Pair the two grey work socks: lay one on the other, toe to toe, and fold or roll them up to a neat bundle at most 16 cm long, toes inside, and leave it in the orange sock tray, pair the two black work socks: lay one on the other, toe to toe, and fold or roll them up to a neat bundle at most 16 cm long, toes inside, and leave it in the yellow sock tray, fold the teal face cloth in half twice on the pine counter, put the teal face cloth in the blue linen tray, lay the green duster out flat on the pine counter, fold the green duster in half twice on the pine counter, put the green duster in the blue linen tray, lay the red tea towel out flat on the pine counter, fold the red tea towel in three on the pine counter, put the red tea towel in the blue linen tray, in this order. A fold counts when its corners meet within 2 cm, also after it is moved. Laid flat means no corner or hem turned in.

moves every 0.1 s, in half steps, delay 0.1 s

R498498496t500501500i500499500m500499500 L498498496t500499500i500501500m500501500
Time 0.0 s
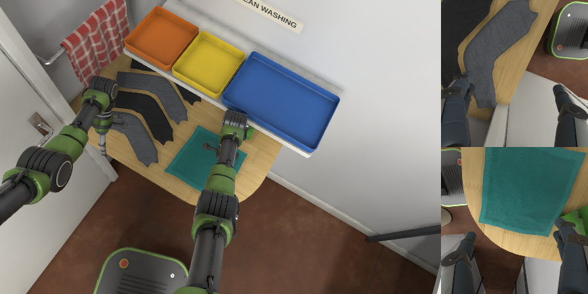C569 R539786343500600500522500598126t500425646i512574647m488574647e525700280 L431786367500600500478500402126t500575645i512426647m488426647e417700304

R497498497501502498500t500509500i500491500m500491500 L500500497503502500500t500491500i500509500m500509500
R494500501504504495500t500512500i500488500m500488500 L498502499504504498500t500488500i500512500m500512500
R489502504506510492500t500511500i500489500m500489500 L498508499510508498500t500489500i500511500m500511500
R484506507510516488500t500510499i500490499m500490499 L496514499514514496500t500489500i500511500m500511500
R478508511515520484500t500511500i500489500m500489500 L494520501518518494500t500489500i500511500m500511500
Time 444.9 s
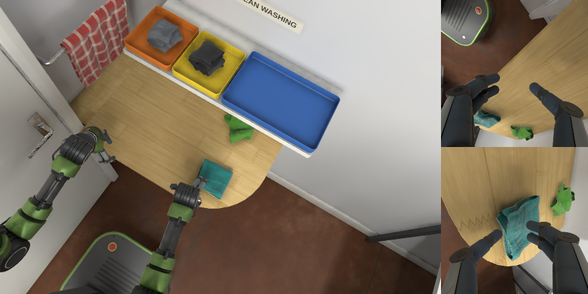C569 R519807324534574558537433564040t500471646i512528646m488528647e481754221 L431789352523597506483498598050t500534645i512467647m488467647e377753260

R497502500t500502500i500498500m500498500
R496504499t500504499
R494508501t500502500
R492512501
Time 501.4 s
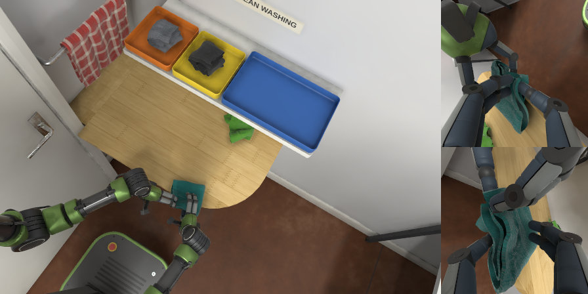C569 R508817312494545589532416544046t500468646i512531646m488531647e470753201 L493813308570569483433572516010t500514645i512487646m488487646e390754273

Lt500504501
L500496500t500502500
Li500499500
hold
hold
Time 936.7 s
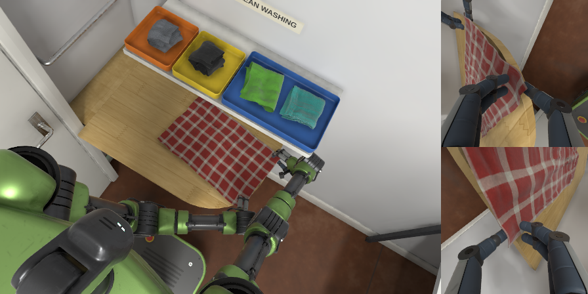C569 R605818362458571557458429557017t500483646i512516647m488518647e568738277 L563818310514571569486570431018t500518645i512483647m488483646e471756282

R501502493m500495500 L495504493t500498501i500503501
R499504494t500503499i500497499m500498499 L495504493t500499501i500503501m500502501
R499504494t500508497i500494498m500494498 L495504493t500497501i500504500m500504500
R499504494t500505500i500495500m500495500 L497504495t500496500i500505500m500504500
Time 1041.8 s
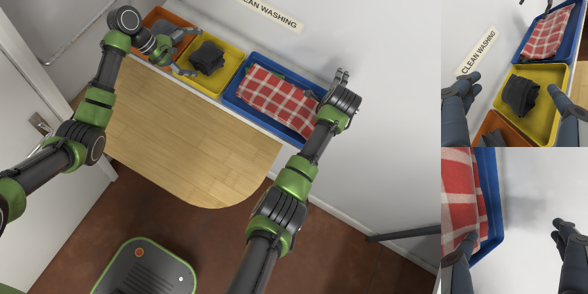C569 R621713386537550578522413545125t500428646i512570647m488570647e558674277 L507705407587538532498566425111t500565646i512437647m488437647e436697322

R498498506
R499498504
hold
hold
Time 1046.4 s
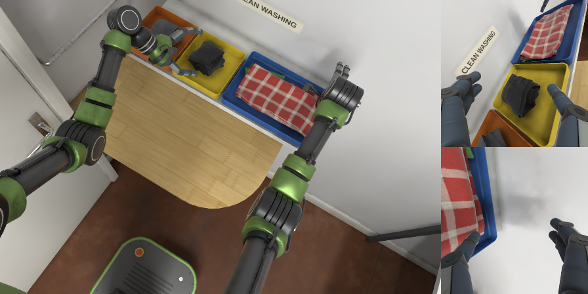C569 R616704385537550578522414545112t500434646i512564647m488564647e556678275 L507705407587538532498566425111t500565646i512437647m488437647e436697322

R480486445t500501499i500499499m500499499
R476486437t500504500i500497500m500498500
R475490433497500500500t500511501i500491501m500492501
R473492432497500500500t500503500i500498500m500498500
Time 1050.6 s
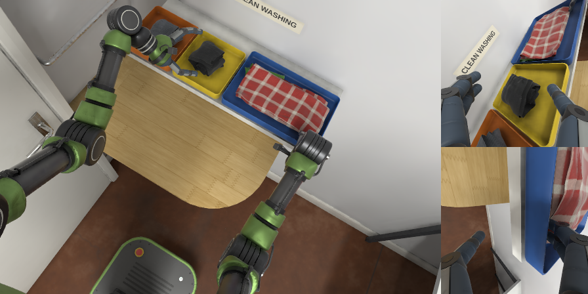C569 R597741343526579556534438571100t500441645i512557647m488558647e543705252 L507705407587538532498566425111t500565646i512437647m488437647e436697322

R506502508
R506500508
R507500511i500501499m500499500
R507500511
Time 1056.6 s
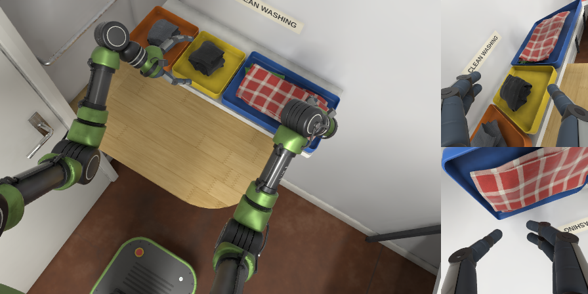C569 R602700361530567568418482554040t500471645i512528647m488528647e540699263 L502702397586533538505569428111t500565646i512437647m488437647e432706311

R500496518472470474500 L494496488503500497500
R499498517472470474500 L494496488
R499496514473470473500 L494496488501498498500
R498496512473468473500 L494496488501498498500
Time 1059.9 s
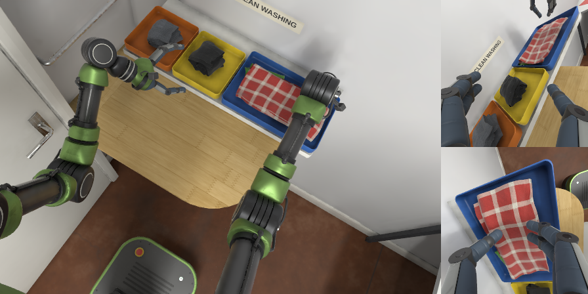C569 R599709370507599512434513426040t500471645i512528647m488528647e548683276 L497700388586527543512571431111t500565646i512437647m488437647e428712301

B533500500
B537500499
B535500499
B528500500
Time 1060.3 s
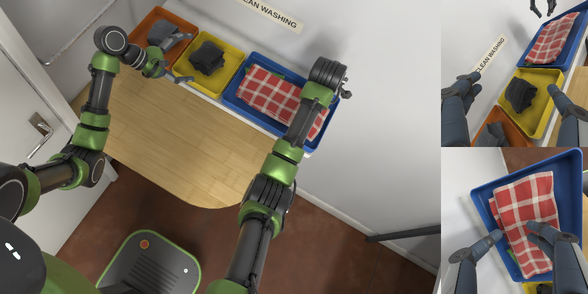C569 R606710383507599511434513426040t500471645i512528647m488528647e554683287 L504701400586528543512571431111t500565646i512437647m488437647e435712311

B515500500
L490488481503500500500
hold
L493492487
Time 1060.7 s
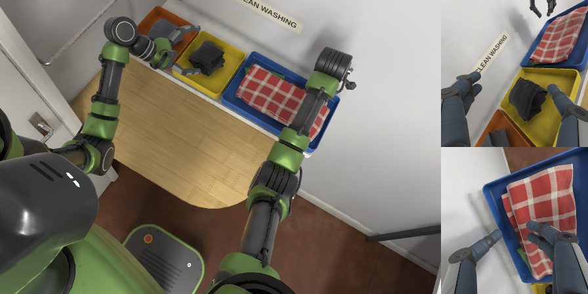C569 R609710388507599511434513426040t500471645i512528647m488528647e558684292 L507701405586528543511571431111t500565646i512437647m488437647e438712317

hold
hold
hold
hold
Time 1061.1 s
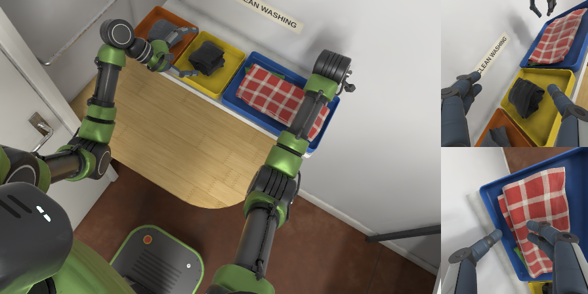C569 R609710387507599511434513426040t500471645i512528647m488528647e558683293 L507701405586528543511571431111t500565646i512437647m488437647e438712318

hold
hold
hold
hold
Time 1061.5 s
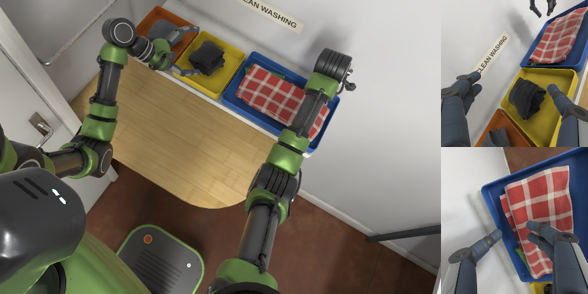C569 R609709387507599512434513426040t500471645i512528647m488528647e558683293 L507700405586528543511572431111t500565646i512437647m488437647e438712318

hold
hold
R497510503
R490518502t500503500i500497500m500497500
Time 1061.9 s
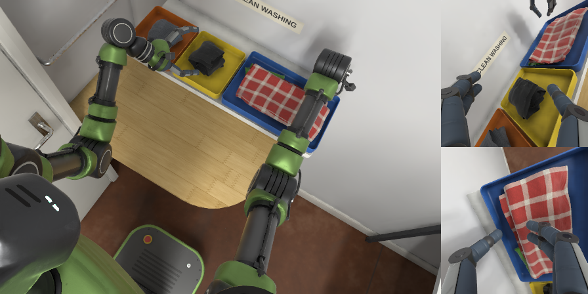C569 R609710387507599511434513426040t500471645i512528647m488528647e558683293 L507701405586528543511572431111t500565646i512437647m488437647e438712318

R486526504i500497499m500496499
R487528507i500498500m500497500
R488530508t500505499i500495499m500496499
R488532511t500502500i500497500m500497500
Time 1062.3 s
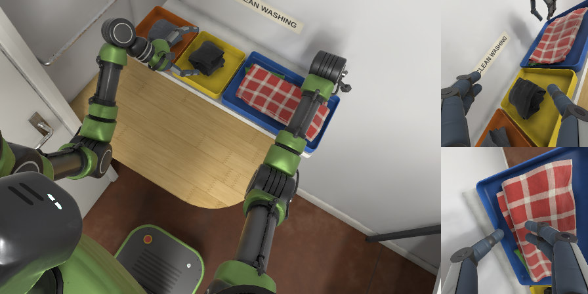C569 R607714388507599512434513426033t500474645i512525646m488524646e556684293 L506700404586528543511572431111t500565646i512437647m488437647e438712318

R488534511t500503500
R488532511t500507498i500495499m500494499
R488532508500498500500t500502500i500498500m500499500
R489528507t500506499i500494499m500494499
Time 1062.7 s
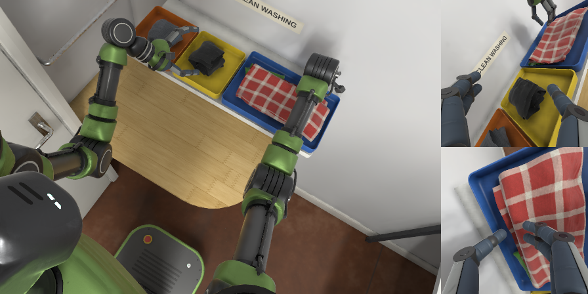C569 R605719391507599511434513426023t500480644i512520646m488520646e555684293 L507701405586528543511572431111t500565646i512437647m488437647e438712318

R490522502t500497502i500502501m500502501
Rt500497501 L498498496
hold
hold
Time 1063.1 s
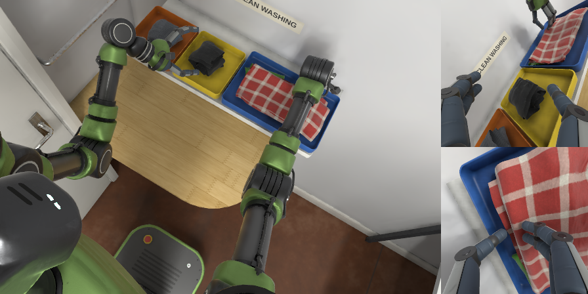C569 R604722391507599511434513426026t500478645i512521647m488521647e555684293 L506701404586528543511572431111t500565646i512437647m488437647e438712318

R500498497
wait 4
R501496496
hold
hold
hold
R500502497
R497506497499500502500
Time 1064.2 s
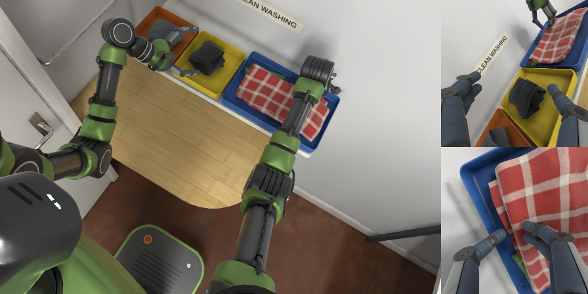C569 R604722391507599511434513426027t500477645i512522647m488522647e555684293 L506701405586528543511572431111t500565646i512437647m488437647e438712318

R497510497
R494510498496500502500
R494510498496500502500
R494510498495500503500
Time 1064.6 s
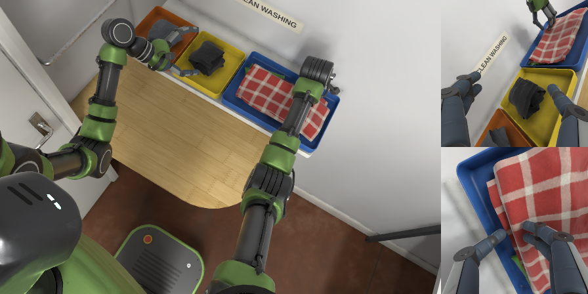C569 R604724391506599511434512426027t500477645i512522647m488522647e555684293 L506701404586528543511572431111t500565646i512437647m488437647e438712318

R495510496
R497510497496500502500
R495510496496500502500
R496510499496500502500
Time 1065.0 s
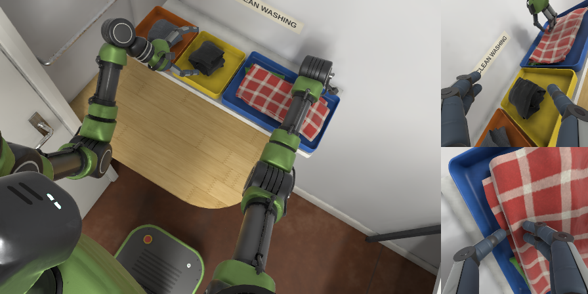C569 R603726391505600508434509425027t500477645i512522647m488522647e555682295 L506701405586528543511572431111t500565646i512437647m488437647e438712318

hold
R497504497499500502500
hold
hold
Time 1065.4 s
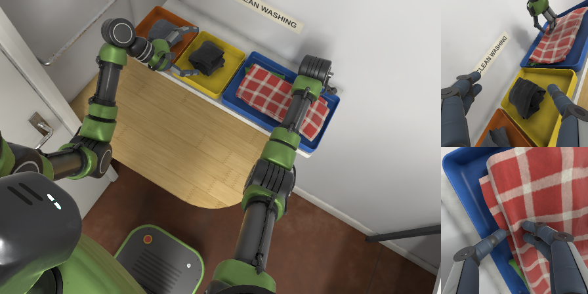C569 R603727392504600506434507425027t500477645i512522647m488522647e555681295 L506701404586528543511572431111t500565646i512437647m488437647e438712318

hold
Rm500501500
hold
R498500496
Ri500501500
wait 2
R498500496t500503499i500498499m500498499
R497500495t500509497i500493498m500493498
R496500492t500514495i500489497m500489497
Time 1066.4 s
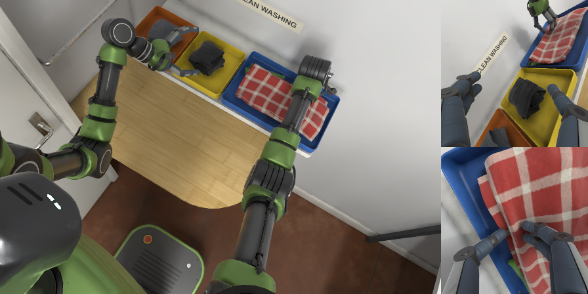C569 R602727391503600506434507425022t500480644i512519645m488519646e555682295 L506701404586528543511572431111t500565646i512437647m488437647e438712318

R495498491t500513495i500489497m500489497
R495498491t500510497i500491498m500491498
Rt500507498i500494498m500493498
R495498493t500505499i500495499m500495499
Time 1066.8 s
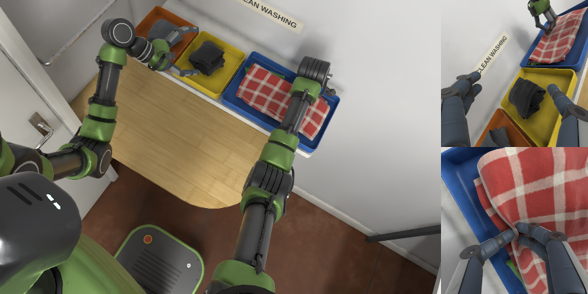C569 R602727391503600506434507425000t500492640i512509643m488509643e555683294 L506701404586528543511572431111t500565646i512437647m488437647e438712318

R495498493t500505499i500495499m500495499
hold
Ri500495499
Rt500503500m500497500
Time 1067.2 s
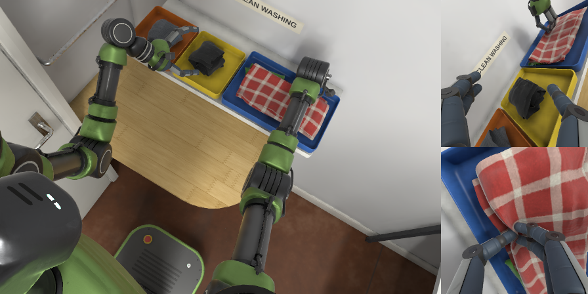C569 R601727390504600506434507425000t500494641i512508643m488507643e554684294 L506701405586528543511572431111t500565646i512437647m488437647e438712318

Rt500501500i500498500m500499500
Rt500500501i500499501m500500501
Rt500498501i500501501m500501501
Rt500497502i500502501m500502501
Rt500497502i500502501m500502501
Rt500497502i500502501m500502501
Ri500502501m500502501
hold
Rt500501500i500501501m500501501
Rt500505498i500497499m500497499
R501496496t500511495i500492497m500492497
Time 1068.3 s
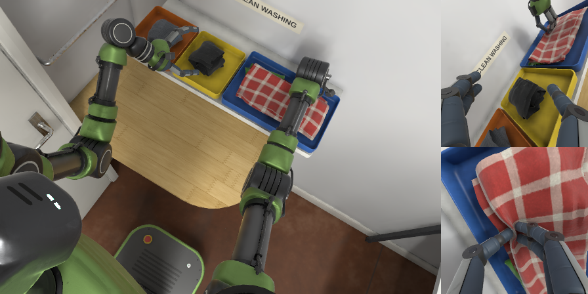C569 R601727390504600506434507425001t500490644i512509646m488509645e554684294 L506701405586528543511572431111t500565646i512437647m488437647e438712318

Rt500513494i500490496m500490496
hold
R500496497
R500492497i500492497m500492497
R498490499500498500500
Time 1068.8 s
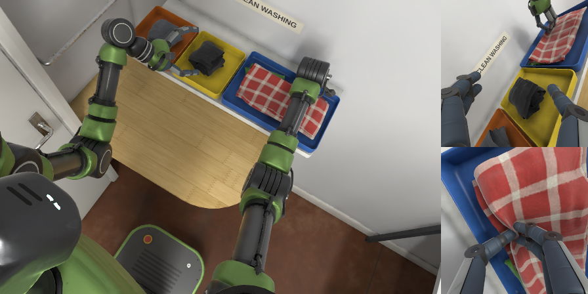C569 R601727390503600506434507425000t500494643i512507645m488506644e554684294 L506701404586528543511572431111t500565646i512437647m488437647e438712318

R497488500
R496488502499496502500
R497488503499496502500
R497488503499494502500
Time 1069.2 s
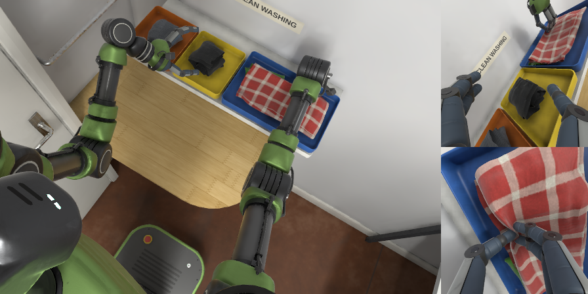C569 R601726390503600506435507425000t500494643i512506645m488506644e554683294 L506701405586528543511572431111t500565646i512437647m488437647e438712318

R497488503500494500500
R497490503500494500500
R497490503498494499500
hold
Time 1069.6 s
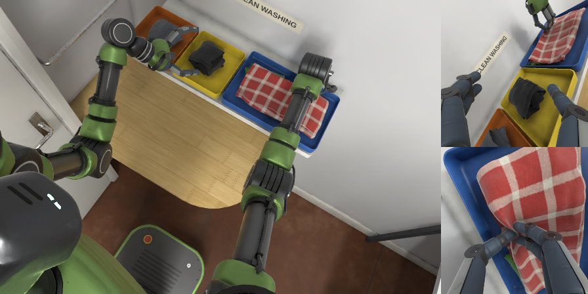C569 R601724391503600505437506422000t500494643i512506645m488506644e555681295 L506701405586528543511572431111t500565646i512437647m488437647e438712318

R496496502498496499500
hold
R497498500500498500500
hold
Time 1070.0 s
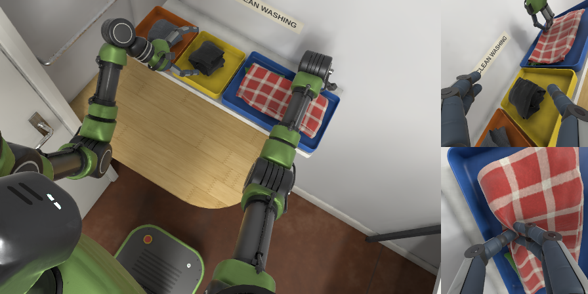C569 R600724392503600504439505421000t500494643i512506645m488506644e555681296 L506701405586528543511572431111t500565646i512437647m488437647e438712318

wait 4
R501496496
hold
hold
hold
R498500496
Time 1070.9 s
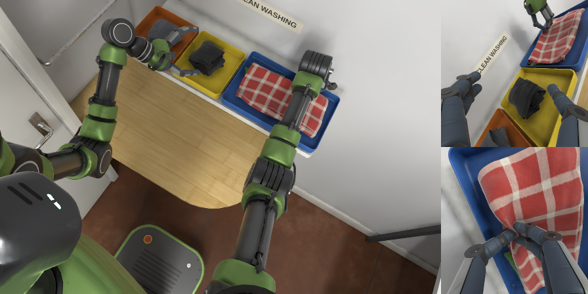C569 R600723392503600504439505421000t500494643i512506645m488506644e555680296 L506701405586528543511572431111t500565646i512437647m488437647e438712318

R498504496
R498506496
R498508496
R499508494
R499508494
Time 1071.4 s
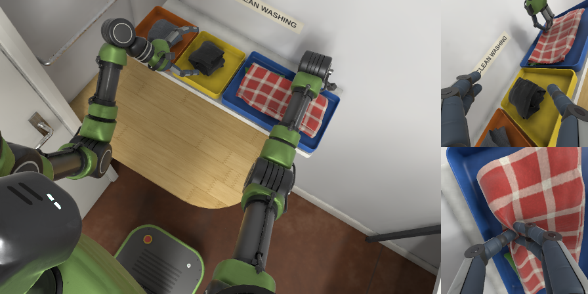C569 R600724392503600505439505421000t500494643i512506645m488506644e555681296 L506701405586528543511572431111t500565646i512437647m488437647e438712318

R499508494
R499508494
hold
R498502496
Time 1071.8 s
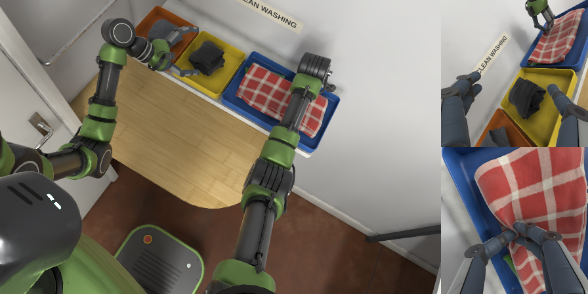C569 R600726392503600504439505421000t500494643i512506645m488506644e555681295 L506701405586528543511572431111t500565646i512437647m488437647e438712318

hold
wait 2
R499498494500502500500
R499498492500504500500
hold
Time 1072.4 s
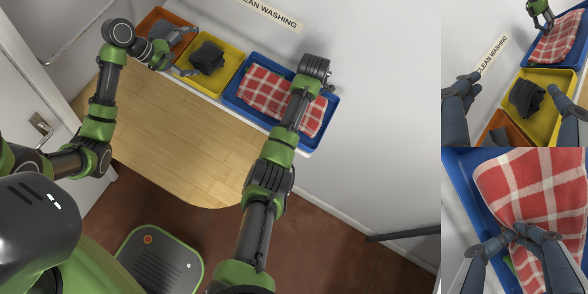C569 R600726392503600504439505421000t500494643i512506645m488506644e554682295 L506701405586528543511572431111t500565646i512437647m488437647e438712318

R499500492500506500500
Ri500492497
R499498494502506501500
R499498494t500510495
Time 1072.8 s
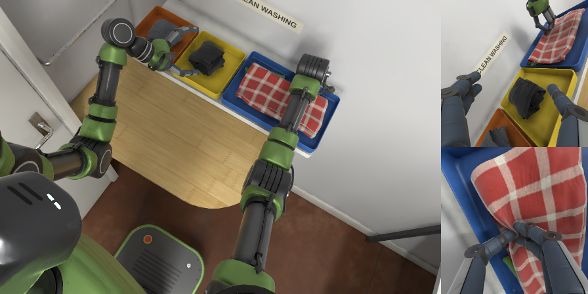C569 R600726391503600504436505423000t500494643i512506645m488506644e554682295 L506701405586528543511572431111t500565646i512437647m488437647e438712318

hold
R499498494500502500500
hold
hold
hold
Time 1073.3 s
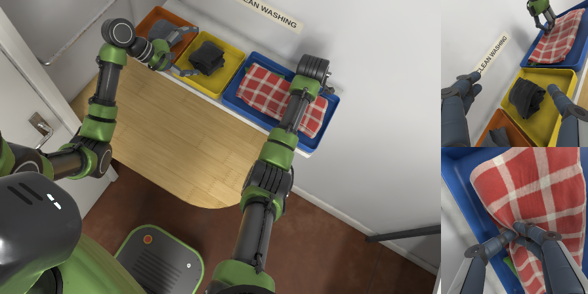C569 R600726391503600504435505424000t500494643i512506645m488506644e554682295 L506701405586528543511572431111t500565646i512437647m488437647e438712318

hold
Rt500507497i500495498m500495498
Rt500499501i500502501m500502501
Rt500493502i500506501m500506502
Rt500493502i500507501m500507502
Rt500494502
Rt500495501i500505501m500505501
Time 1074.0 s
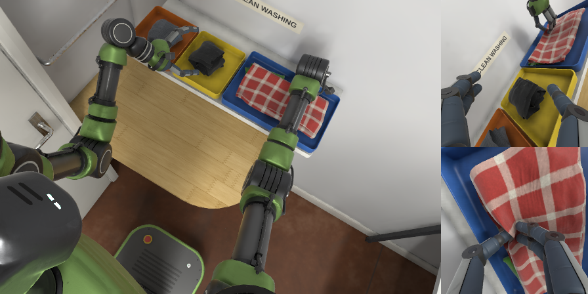C569 R600726391503600504435505424006t500488645i512511646m488511646e554682295 L506701405586528543511572431111t500565646i512437647m488437647e438712318

hold
R500498497t500496500i500504500m500505500
R501498498i500503500
R503498500t500497500i500504500m500504500
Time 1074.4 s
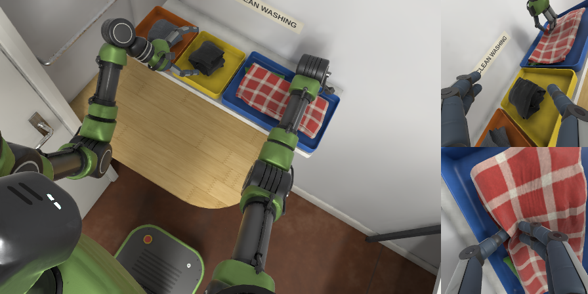C569 R600726391503600504435505424016t500483646i512516646m488516646e554682295 L506701405586528543511572431111t500565646i512437647m488437647e438712318

R504498501t500497500i500504500m500504500
R504498501t500496500i500504500m500504500
R503498503t500496500i500504500m500504500
R503498503t500496500i500504500m500504500
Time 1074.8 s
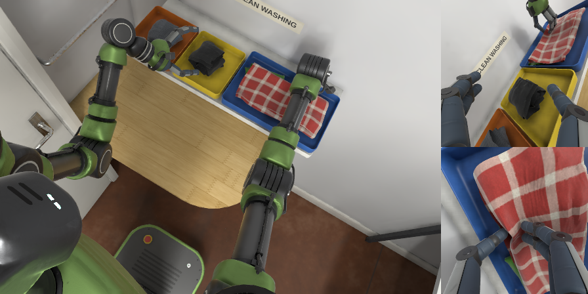C569 R601726392503600504435505424024t500479646i512520646m488520646e555681296 L506701405586528543511572431111t500565646i512437647m488437647e438712318

R505498504t500496500i500505500m500505500
R506498502t500496500
R506498502t500496500i500505500m500505500
R504496501t500497500
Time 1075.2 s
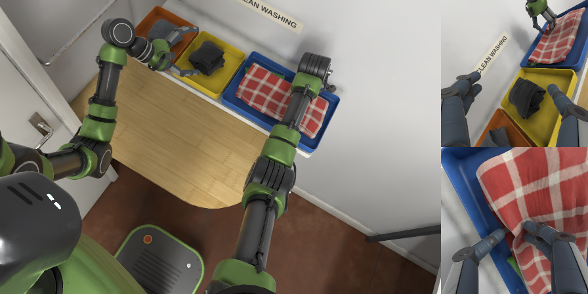C569 R602726393503600504435505424034t500474646i512525646m488525646e555680297 L506701405586528543511572431111t500565646i512437647m488437647e438712317

hold
R501498498
hold
hold
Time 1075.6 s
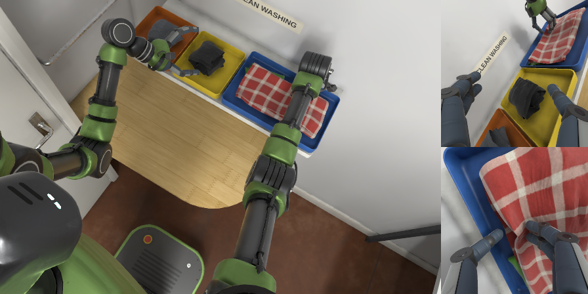C569 R602726393503600504435505424038t500472646i512527646m488527646e555679297 L506701405586528543511572431111t500565646i512437647m488437647e438712317

hold
R500494497
R498488496
R498478496
R498470496
